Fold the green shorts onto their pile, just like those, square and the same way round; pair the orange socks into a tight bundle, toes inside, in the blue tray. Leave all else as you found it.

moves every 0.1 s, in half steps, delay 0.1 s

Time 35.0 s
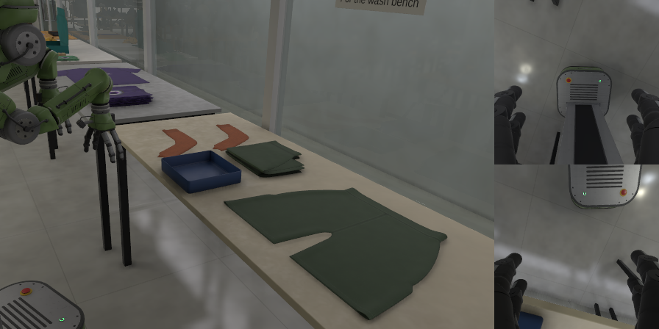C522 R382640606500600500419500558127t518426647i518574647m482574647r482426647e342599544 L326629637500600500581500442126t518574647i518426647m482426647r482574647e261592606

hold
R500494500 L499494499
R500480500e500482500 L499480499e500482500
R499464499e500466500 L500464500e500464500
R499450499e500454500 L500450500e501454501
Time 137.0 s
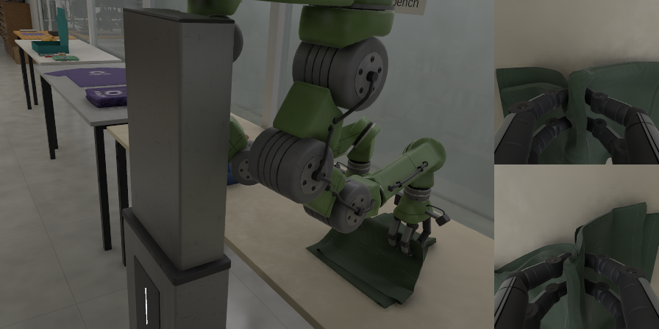C522 R610643481506600504417507445003t519490644i518509643m482510644r482490644e547588429 L585644518506600504583493555002t518510644i518492643m482491644r482509644e507602507

R499474499 L499476499501500496500
R497478497501500499500 L499478499
R499480499500500497500 L497482500
R499484499 L497484500501500499500
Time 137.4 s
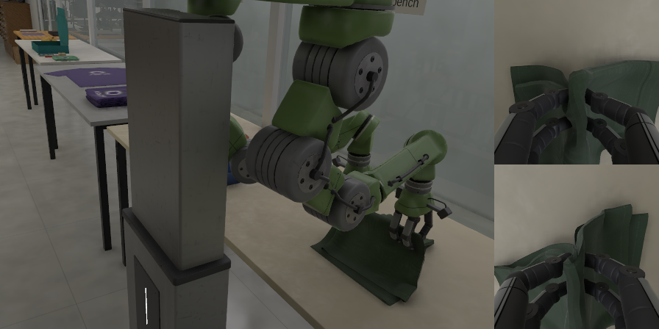C522 R610639480507600505417509446003t519490644i518509643m482510644r482490644e547586428 L585639518508600505583490555002t518510644i518492643m482491644r482509644e507601507

R497490500501500499500m500461472 L499490501
hold
R499498499 L499498499
hold
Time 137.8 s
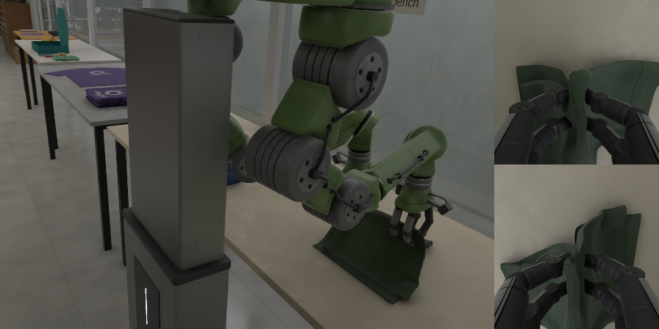C522 R610636480509599506417510446003t519490644i518509643m482510644r482490644e546586428 L585636518509599505583490555002t518510644i518492643m482491644r482509644e507601507

hold
R499490499501500499500 L499490499501500499500
R499482499503500497500 L497482500503500497500
R497476500501500496500 L497476500503500497500
R497474500501500496500 L497474500503500497500
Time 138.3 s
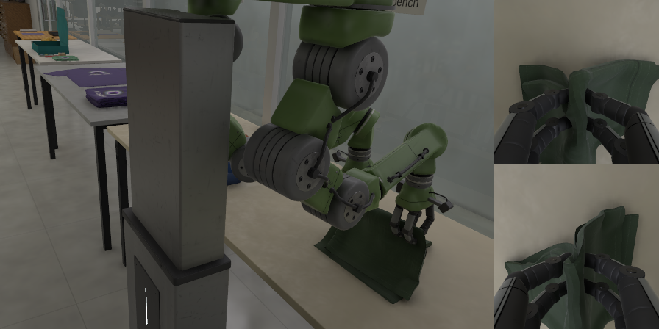C522 R610634480510599507417512446003t519490644i518509643m482510644r482490644e546586427 L585634518510599506583488555002t518510644i518492643m482491644r482509644e507600507

R499472501504500496500 L499472499504500496500
R500470500504500496500 L500472500504500496500
R499468499502500494500 L500470500504500496500
R500468500502500494500 L499468501502500494500t500472483
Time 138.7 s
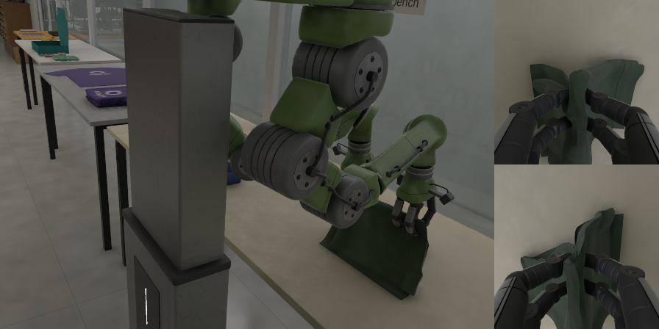C522 R611628481513599509417516446003t519490644i518509643m482510644r482490644e545584427 L585628518513599509583484554002t518510644i518493643m482491644r482509644e507599506

R500466500504500496500 L500466503502500494500
R501464501504500496500 L500464503504500496500m500539472
R501464501504500493500r500540471 L501466501504500496500
R501466501504500493500e500500500 L501466501505500494500i500537473
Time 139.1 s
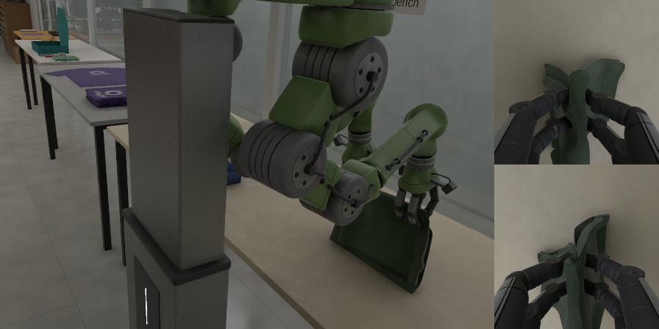C522 R611621481517598511418520447003t519490644i518508643m482510643r482490644e544583426 L586621519517598511582480554001t518510644i518492643m482491643r482509644e507597506

R501464501504500493500e501504501 L503464503505500494500e500484500
R503464503505500494500e503498503 L503464503504500493500
R504464504504500493500 L504464504504500493500r500460470
R504464504504500493500 L504466504505500494500
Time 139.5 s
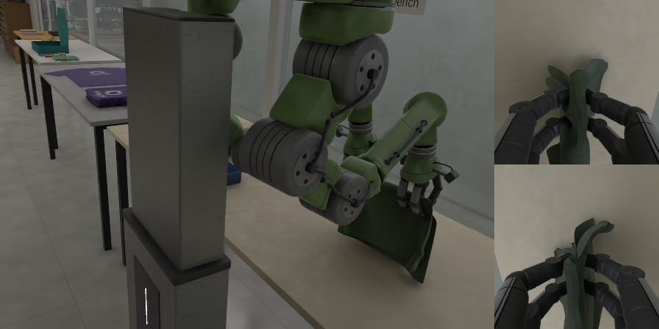C522 R612615482521597514419525447003t519490644i518508643m482510643r482490644e544583426 L587615520521597514581475553001t518510644i518492643m482491643r482509644e508594506

R504464504504500493500e506506505 L504464504505500494500
R504466504505500494500 L504466504504500493500
R506466505507500493500 L506466505505500491500
R507466504505500491500 L507466507507500493500
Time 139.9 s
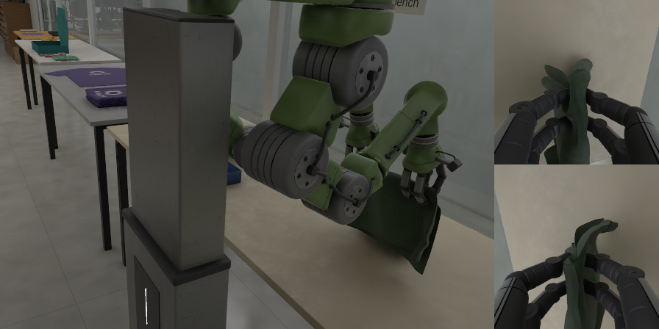C522 R614607483526595517420531448003t519490644i518508643m482510643r482490644e545583427 L589607521526595517579469552001t518510644i518493643m482491643r482509644e509592506

R509468505504500493500 L509468508505500494500t500472482
R512468508m500461473 L513468509504500496500
R518468513503500497500 L518470513503500497500
R524470516502500494500e527502524 L522470517501500496500e519476506
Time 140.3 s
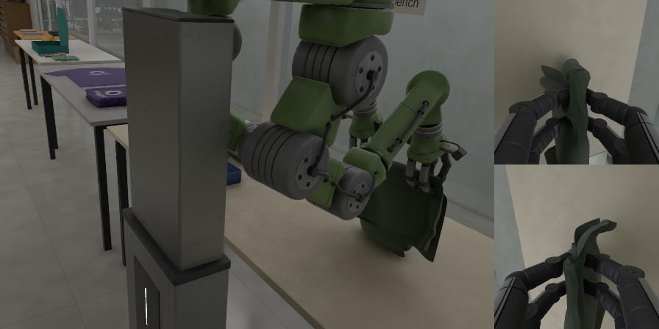C522 R617601485530594519422535449003t519490644i518508643m482510643r482490644e547581429 L592601523530593520578464551001t518510644i518493643m482491643r482509644e511589506

R527472518502500494500 L527470518502500494500e522478509
R530470521504500496500 L530472521504500496500e527482508
R534472522504500496500 L533472524504500496500e535486509
R537474525502500494500 L537472525504500496500e538486512
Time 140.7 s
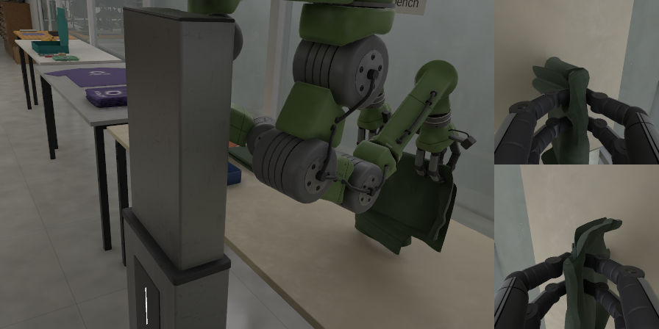C522 R623595489532592521423539450003t519490644i518508643m482510643r482489644e553580433 L598595527532592521577461551001t518510644i518493643m482491643r482509644e516585507

R538474526502500494500 L538476526504500496500e539486513
R540474527 L540476527502500494500e539484513
R540478527504500496500 L540476527502500494500e536482513
R540478527 L540478527
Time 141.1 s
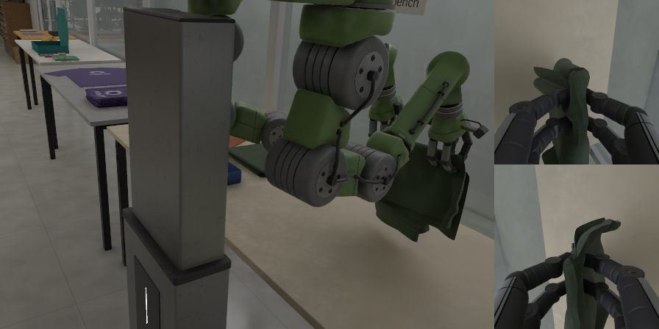C522 R632590495535591522424541450003t519490644i518508643m482510643r482489644e560577439 L607590533535591523576458550001t518510644i518493643m482492643r482509644e525582510

R540478527504500496500 L540478527504500496500
R540478527502500494500 L540478527
R537482525502500494500 L538482526502500494500
R537482525 L536484526
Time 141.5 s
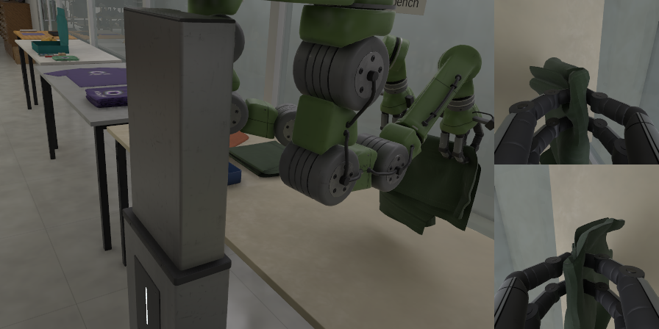C522 R641586501537590524425544451003t519490644i518508643m482509643r482489644e568574445 L616586539536590524575456550001t518510644i518493643m482492643r482509644e532577512

R535484523503500497500 L534484525503502497500
R532486521504500496500 L533486524503502497500
R528488520 L528488520503500497500
R525488517 L524488516501500496500
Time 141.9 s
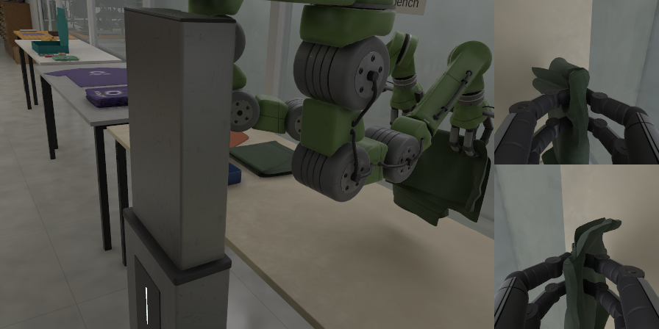C522 R649584506538589525426546451003t519490644i518508643m482509643r482489645e574571450 L624584544538589525575454549001t518510644i518493643m482492643r482509644e539574515

R513490509 L513490509
L502496504501500499500
hold
hold
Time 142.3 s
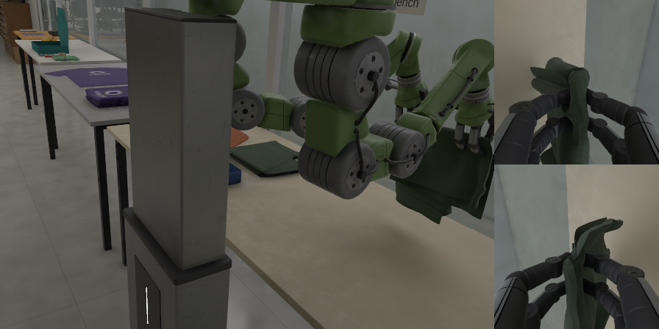C522 R652583508539589525426546452003t519490644i518508643m482509643r482489645e577569452 L628583546539588525574453548001t518510644i518493643m482492643r482509644e541572517

hold
R497498500501500499500
hold
hold
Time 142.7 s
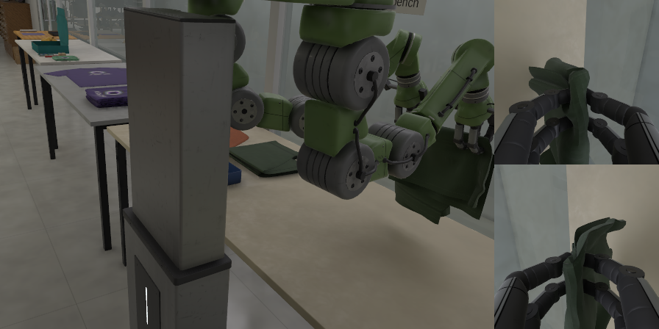C522 R652583508539588526426547452003t519490644i518508643m482509643r482489645e577569452 L627583546539588526574453548001t518510644i518493643m482492643r482509644e541572517

hold
hold
hold
hold
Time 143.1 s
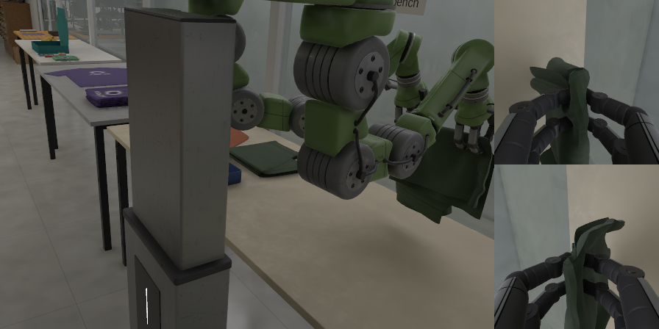C522 R652583508539588526426547452003t519490644i518508643m482509643r482489645e576569451 L627583546539588526574453548001t518510644i518493643m482492643r482509644e541572517

R497498497
hold
hold
hold
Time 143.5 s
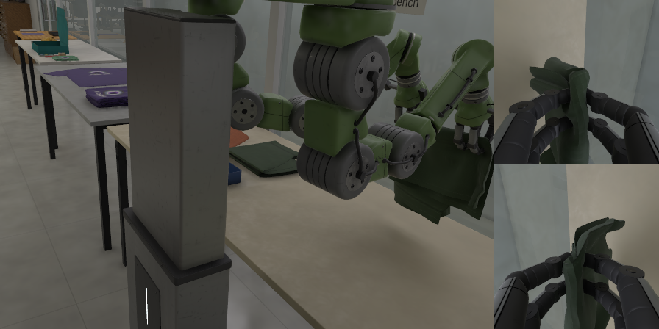C522 R652583508539588526426547452003t519490644i518508643m482509643r482489645e576569451 L627583546539588526574453548001t518510644i518493643m482492643r482509644e541572517

hold
hold
hold
hold
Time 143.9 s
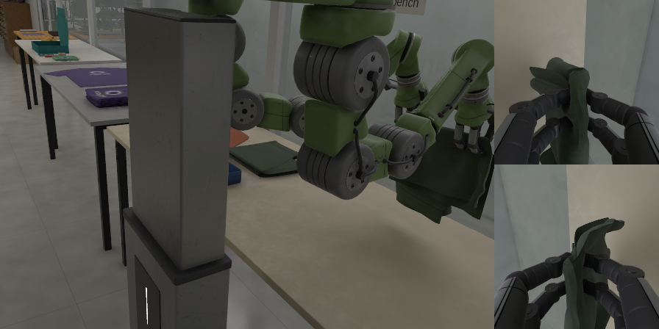C522 R652583508539588526426547452003t519490644i518508643m482509643r482489645e576569451 L627583546539588526574453548001t518510644i518493643m482492643r482509644e541572517

hold
hold
hold
hold
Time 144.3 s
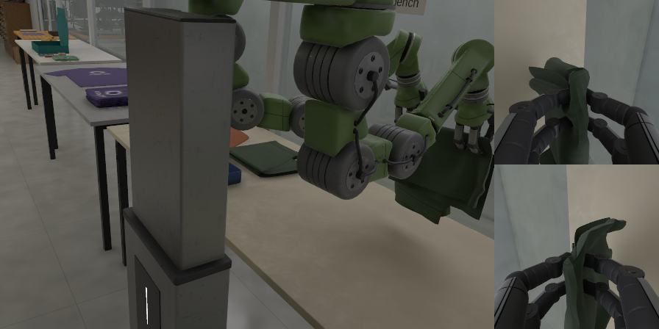C522 R652583508539588526426547452003t519490644i518508643m482509643r482489645e576569451 L627583546539588526574453548001t518510644i518493643m482492643r482509644e541572517

hold
hold
hold
hold
